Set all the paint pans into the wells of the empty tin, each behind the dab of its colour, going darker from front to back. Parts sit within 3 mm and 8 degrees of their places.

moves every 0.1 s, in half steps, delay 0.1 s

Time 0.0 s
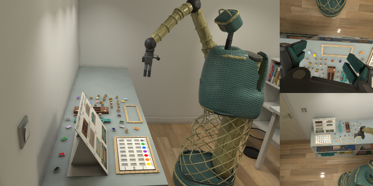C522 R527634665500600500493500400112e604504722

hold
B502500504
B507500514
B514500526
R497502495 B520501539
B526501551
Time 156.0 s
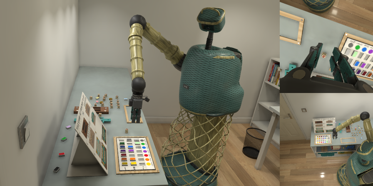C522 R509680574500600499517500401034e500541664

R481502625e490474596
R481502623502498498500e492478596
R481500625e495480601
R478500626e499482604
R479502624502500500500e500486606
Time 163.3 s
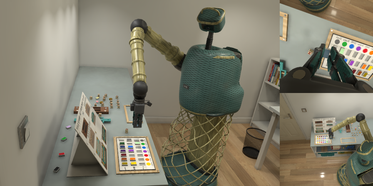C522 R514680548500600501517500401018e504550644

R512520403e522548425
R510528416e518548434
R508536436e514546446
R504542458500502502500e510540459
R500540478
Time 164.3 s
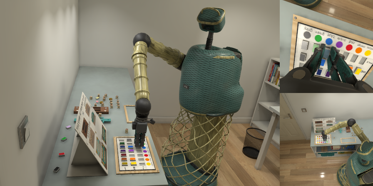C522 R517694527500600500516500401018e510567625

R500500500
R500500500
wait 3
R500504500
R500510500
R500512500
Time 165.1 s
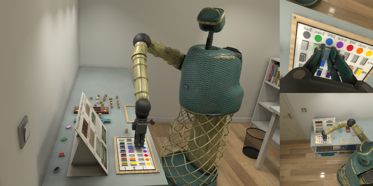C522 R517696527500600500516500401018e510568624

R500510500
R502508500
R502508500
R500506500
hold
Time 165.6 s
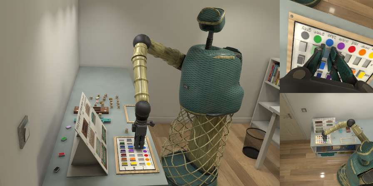C522 R517698527500600500516500401018e510569623

hold
R500500500500500500510
R500500500500500500505
hold
hold
hold
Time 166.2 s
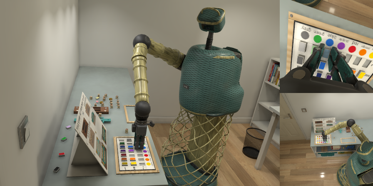C522 R517698527500600500516500401023e510569623

hold
R502492500
R502480500
R500464500e495484515
R498450500500498500511
R495434503500496500500
R493416503500492500500
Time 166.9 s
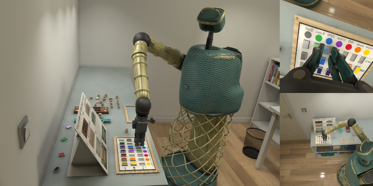C522 R517691527499600500516500401027e509565626

R487398506500490500500e495454540
R478388510500488500500e491454547
R463384515500488500500e490456551
R452382517500488500500e490458553
R439388523502486500500e486466554
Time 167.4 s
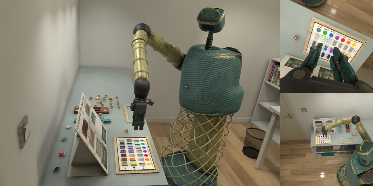C522 R512663529499600499526500403034e508552637

R428396527502486500500e481474556
R414410533502486500500e477484555
R402420536500486500500e476490552
R395434539500488500500e475500548
R388446542502488502500e473506544
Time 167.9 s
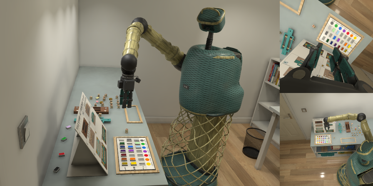C522 R491636536499600499538500408034e503545652

R386460544502486502500e471514537
R382468545502486502500e471520533
R381478547502488502500e472526527
R379484546500488502500e473528523
R384492545500486502500e473530515
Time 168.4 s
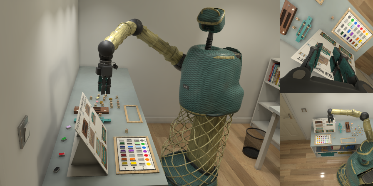C522 R459625548498600500550501413034e495550663

R388498542502488502500e476534510
R391500540502488502500e479538502
R393504539500488502500e480540496
R402518536500490502500e481542494
R412536532501490504500e481546492
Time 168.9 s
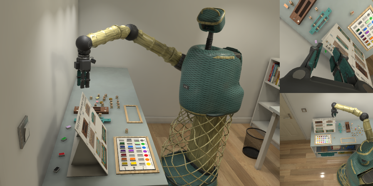C522 R427624560498600499560501420034e488560665

R430562525501488504500
R448584517502488502500
R465596512500490502500
R476600508500490502500e481552503
R482602507500490502500e481554503
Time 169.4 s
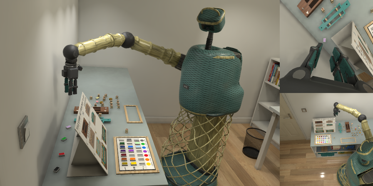C522 R408644567497600499569502427034e482577663

R487602504500490502500e484550499
R492598500500490502500e488546500
R494592501500490502500e488548498
R496586501502492502500e493546497
R498578502500492502500
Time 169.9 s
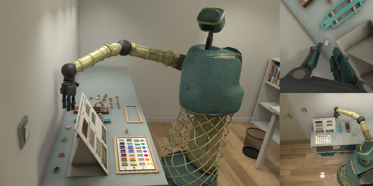C522 R405669568496600499575502434034e479588663

R500566500500492502500
R500556500
R500544500500498502500
R500536500
R500524500
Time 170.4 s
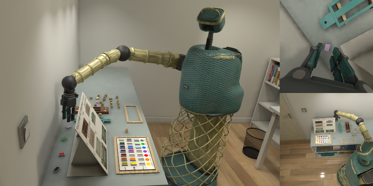C522 R405687568495600499578503438034e478598661

R502516500
R502508500
R502504500
R500500498
hold
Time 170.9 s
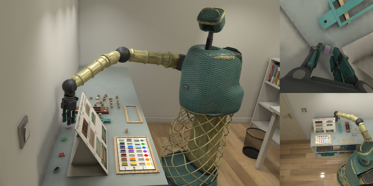C522 R405691568495600499578504438034e478599661

hold
hold
hold
R500514498502494500493
R501528496502490502500
R501534494502494502500e499526494
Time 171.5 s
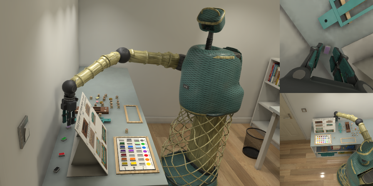C522 R405694567494600500581504441027e478601659

R500530498
R500520500500498500500
R500510500
hold
R500500500
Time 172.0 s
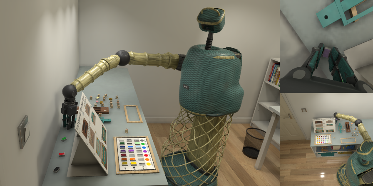C522 R405699567494600500582505442027e478605659

R500498502500500500473
hold
hold
hold
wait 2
R500494500
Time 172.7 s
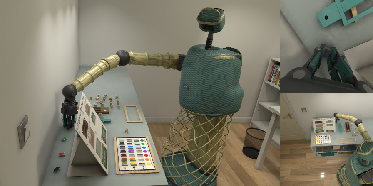C522 R405699567494600500582505442018e478605659

R500484500
R500472500
R502464498
R502452498500502500500
R500440500500506500500
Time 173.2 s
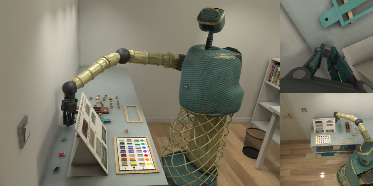C522 R405692567494600500581505442018e478601659

R502430500500508500500
R505420497500508500500e503460507
R505412495500508500500e505460507
R505408497500508498500e508458501
R507404495500510498500e512454500
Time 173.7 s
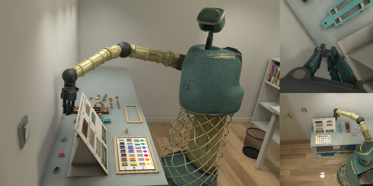C522 R405671567494600500577505436018e479590662

R509402494500510500500e513450496
R512400490500510500500e515452495
R516398489500512498500e518454491
R521400488500512498500e518456489
R526402482500510500500e521454488
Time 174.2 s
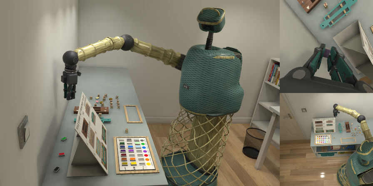C522 R409644564494600500570504429018e483577661

R537408474502510500500e526454482
R553418465502510500500e526456482
R572446454500512500500
R587476447500512498500
R596492443500512498500
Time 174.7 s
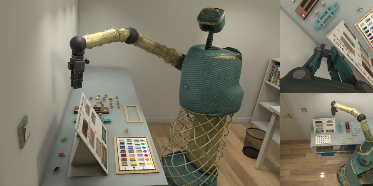C522 R423624556494600501562505422018e489564658

R601496440500512500500e524470482
R607500441498512500500e522474482
R610502443498512498500e527474477
R612506446500512498500e530474473
R616512447500514498500e530476471
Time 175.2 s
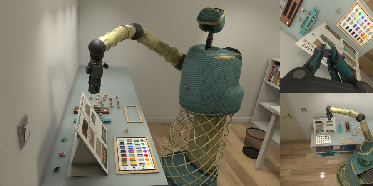C522 R452624540495600502552505415018e496555652

R615518450500514498500e530480471
R615528452500512498500e532484469
R610536456498512500500e531486467
R609544460498514500500e529492467
R608558465500514498500e527498464
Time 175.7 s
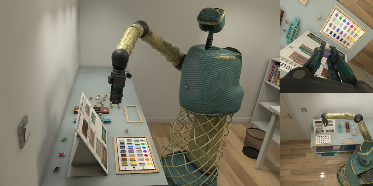C522 R483632527495600502541504409018e505550643

R599568470500512498500e524506460
R589580472500512500500e522514459
R580592476498512500500e520520459
R566598482498512500500e516526460
R556600486500512500500e511534461
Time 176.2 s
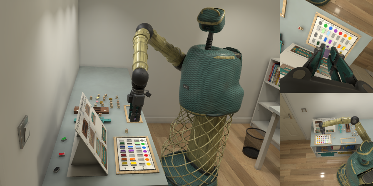C522 R509654520495600503530504405018e513552632

R540600491500512500500e507538463
R530598493498512500500e504540466
R519588495498510500500e504538470
R514582499500508500500e503538474
R509568498500506500500e502534478
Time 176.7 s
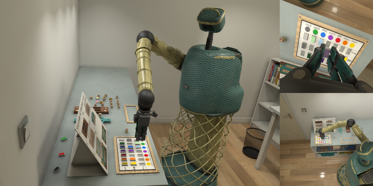C522 R518680518496600504519504402018e515562622

R504558499500506500500e499532484
R502544500
R500532500
R500520500
R502514500
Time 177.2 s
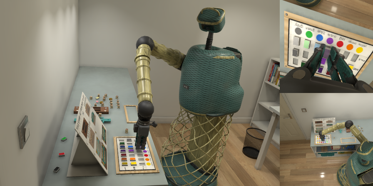C522 R518693518496600504516505401018e515570617

R502510500
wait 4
R500500500
hold
hold
R498504500
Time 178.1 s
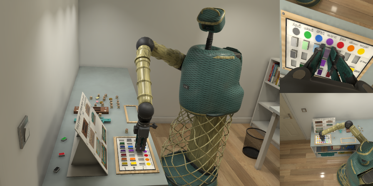C522 R519695518496600504516505401018e515572616

R498508500
R500510500
R500510500
R500510500
R500512500
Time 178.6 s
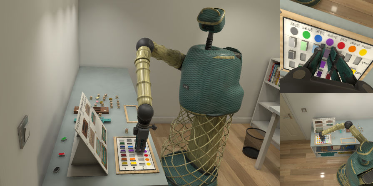C522 R518697518496600504516505401018e515573616

hold
hold
R500504500498500500510
R500504500498500500505
hold
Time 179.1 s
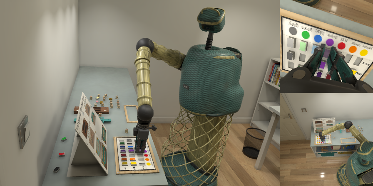C522 R518698518496600503516504401022e515573616

hold
hold
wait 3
R500494500
R500486500
R500472502e499486508
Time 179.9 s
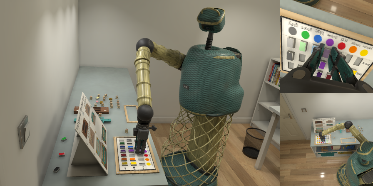C522 R518698518496600503516504401023e515573616

R497460506500500500522e495478515
R491448517e491466525
R484444532e487456538
R472446554e476450554
R457456575500502498500e467450569
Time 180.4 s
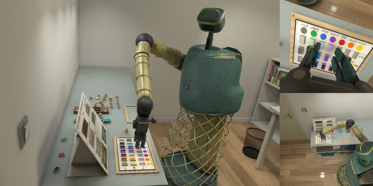C522 R516687521496600503516503401045e513565622

R446472592e460456580
R445488599e458466584
R442494605e457470588
R439498609e459474590
R438500611500502498500e460478592
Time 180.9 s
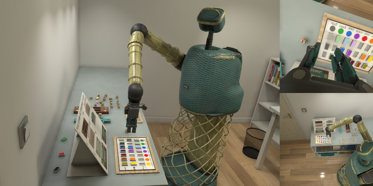C522 R500680549497600502515503401045e500552649

R437500610e464482595
R439500609e468484596
R439502609500500500500e470488596
R439500607e474490597
R439500609e478494598
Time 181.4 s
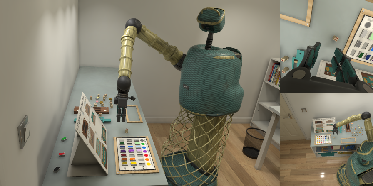C522 R485680576497600501514502401045e493548670

R437500610500502498500e481496600
R437498608e483500601
R439500609e485504599
R438500611e490506598
R439500609e494508599
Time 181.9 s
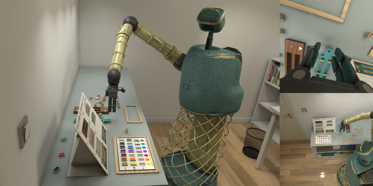C522 R467680606498600501514501401045e487548699

R441500609e498512599
R439500609500502498500e502514596
R439500607e505516594
R442500605e505518591
R442500601e509518583
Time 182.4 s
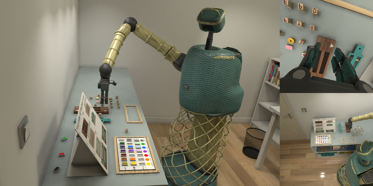C522 R450680636500600500513500401045e486552727

R445502596500500500500e510520575
R451506588e510522567
R457510579e508522556
R460514570e504522543
R468520553500502500500e500522531
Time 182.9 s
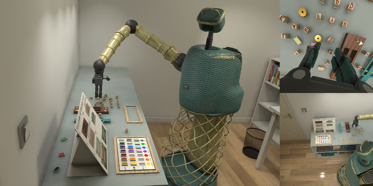C522 R435682661500600500513500401045e489558747

R478528539e497520518
R487530524e495518507
R494526511e494514499
R499520504e495508495
R500512500e495504495
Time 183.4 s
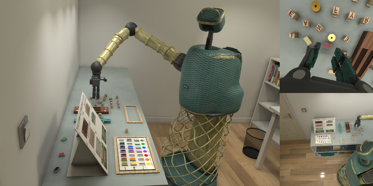C522 R429689671500600499512499401045e488564752

R500506498e496504497
R500504498
hold
hold
hold
